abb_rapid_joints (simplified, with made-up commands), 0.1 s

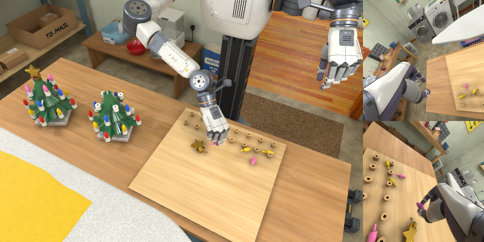R joints 85 7 -110 85 53 -36 41, 552 141 88, 15 1 -99, 52 85 9, 3, tips 15 34 124, 16 60 125, 6 44 67, -9 40 59, -21 40 53. L joints 92 79 -61 123 73 -100 60, 459 380 384, 0 0 -100, -92 -39 0, 11, tips 15 -29 124, 15 -66 125, 6 -44 74, -10 -40 66, -21 -39 60. Torso joints 721. Base. Camera 1127 301 843, -59 -31 -74, -46 89 0
T_ROB_R: MoveAbsJ [85.3,7.1,-109.8,85.3,52.5,-35.8,41.0], v10, fine, tool0;
T_ROB_R: g_MoveTo 2.6;
T_ROB_R: Set_thumb [15.3,34.4,123.8];
T_ROB_R: Set_index [15.6,60.0,124.9];
T_ROB_R: Set_middle [6.4,44.1,66.9];
T_ROB_R: Set_ring [-9.5,40.2,59.2];
T_ROB_R: Set_little [-21.0,39.8,53.1];
T_ROB_L: MoveAbsJ [92.2,78.6,-61.0,122.9,73.1,-99.8,60.3], v10, fine, tool0;
T_ROB_L: g_MoveTo 11.3;
T_ROB_L: Set_thumb [15.2,-28.6,124.4];
T_ROB_L: Set_index [15.2,-65.6,125.2];
T_ROB_L: Set_middle [6.3,-44.1,74.1];
T_ROB_L: Set_ring [-9.6,-40.4,65.8];
T_ROB_L: Set_little [-20.9,-39.4,59.8];
Set_torso [721.4];
Set_base [0.0,0.0,0.0];

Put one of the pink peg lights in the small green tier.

T_ROB_R: MoveAbsJ [87.9,16.6,-107.3,91.0,59.6,-31.4,41.8], v400, fine, tool0;
T_ROB_R: g_MoveTo 0.0;
T_ROB_R: Set_thumb [16.2,42.4,121.8];
T_ROB_R: Set_index [16.7,51.9,122.9];
T_ROB_R: Set_middle [6.3,44.0,65.7];
T_ROB_R: Set_ring [-10.0,40.8,58.6];
T_ROB_R: Set_little [-20.6,40.3,52.8];
T_ROB_L: MoveAbsJ [92.6,78.3,-60.8,122.6,73.2,-100.3,60.2], v20, fine, tool0;
T_ROB_L: g_MoveTo 11.4;
T_ROB_L: Set_thumb [14.9,-28.3,124.4];
T_ROB_L: Set_index [14.5,-66.5,125.7];
T_ROB_L: Set_middle [6.2,-43.9,73.6];
T_ROB_L: Set_ring [-9.7,-40.5,65.0];
T_ROB_L: Set_little [-21.1,-39.4,59.5];
Set_torso [718.2];
